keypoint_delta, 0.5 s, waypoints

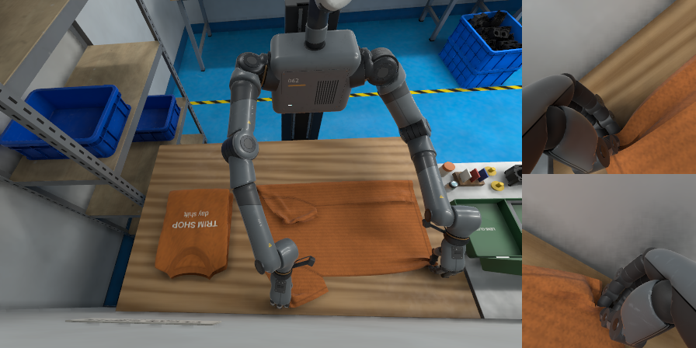R 8 941 28, 0 100 -1, -18 -1 -98, 0, tips 17 46 119, 25 60 124, 6 55 122, -13 57 121. L 543 942 124, -1 100 -1, 2 1 100, 0, tips 18 -45 119, 25 -59 124, 6 -59 123, -13 -57 121. Base. Camera 957, -7 87 48, 100 8 0

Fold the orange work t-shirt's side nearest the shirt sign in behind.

R503504508498500504498500504t505528484i498475490m500492497r500496500 L500506508500500504500500504t504472484i498523490m500511496r500504500 B500500500
